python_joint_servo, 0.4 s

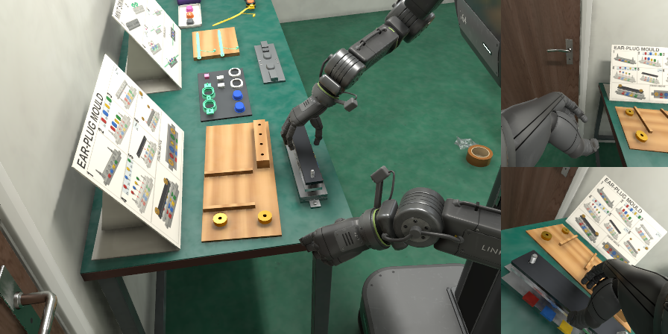R joints 7 37 -44 118 6 -66 49, 410 -128 80, -1 6 -100, 99 13 0, 48, tips 13 9 104, 17 69 106, 3 69 105, -11 70 103, -23 71 92. L joints -22 41 -6 125 23 -39 72, 421 222 152, 29 -62 -73, -91 -42 0, 18, tips 12 -18 104, 13 -61 106, 5 -36 62, -9 -33 55, -18 -33 50. Torso joints 852. Base. Camera 494 777 812, 4 -75 -66, -100 1 -7
right.servo_j([0.114, 0.654, -0.770, 2.063, 0.109, -1.148, 0.852])
right.gripper.move(0.048)
right.move_thumb(0.013, 0.009, 0.104)
right.move_index(0.017, 0.069, 0.106)
right.move_middle(0.003, 0.069, 0.105)
right.move_ring(-0.011, 0.070, 0.103)
right.move_little(-0.023, 0.071, 0.092)
left.servo_j([-0.391, 0.723, -0.099, 2.184, 0.402, -0.681, 1.249])
left.gripper.move(0.018)
left.move_thumb(0.012, -0.018, 0.104)
left.move_index(0.013, -0.061, 0.106)
left.move_middle(0.005, -0.036, 0.062)
left.move_ring(-0.009, -0.033, 0.055)
left.move_little(-0.018, -0.033, 0.050)
torso.move(0.852)
base.move(0.000, 0.000, 0.000)

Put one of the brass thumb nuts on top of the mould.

right.servo_j([0.152, 0.673, -0.737, 2.181, 0.172, -1.278, 0.839])
right.move_thumb(0.013, 0.009, 0.105)
right.move_index(0.017, 0.070, 0.106)
left.servo_j([-0.392, 0.723, -0.099, 2.185, 0.402, -0.681, 1.249])
left.move_thumb(0.012, -0.017, 0.104)
left.move_index(0.013, -0.061, 0.105)
left.move_middle(0.005, -0.036, 0.063)
left.move_ring(-0.009, -0.034, 0.055)
left.move_little(-0.018, -0.033, 0.049)
